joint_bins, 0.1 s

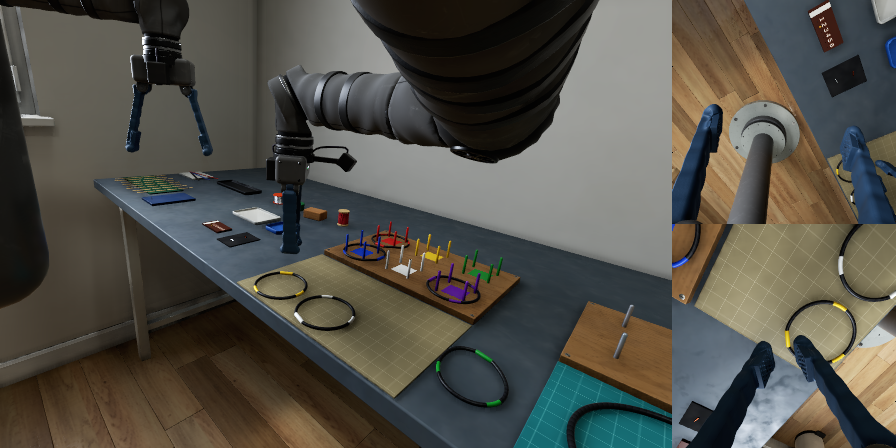R joints 74 6 -84 80 -143 111 96, 522 63 69, 0 0 -100, -86 -51 0, 22. L joints 106 64 -103 110 -117 107 -129, 480 338 210, 1 0 -100, 64 -77 0, 124. Camera 58 -290 301, 83 47 -31, 51 -86 8

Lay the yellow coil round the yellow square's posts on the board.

128 128 128 128 128 128 128 45 128 128 128 128 128 128 128 255
